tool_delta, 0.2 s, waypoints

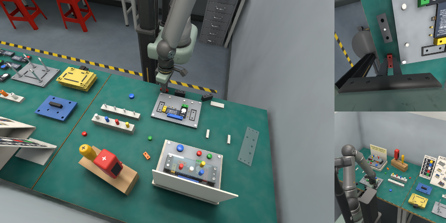R 11 602 545, 0 100 0, -37 0 -93, 13. Base. Camera 1440, 3 83 56, 100 -4 0

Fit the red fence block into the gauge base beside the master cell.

R517515450500500481488 B500500500
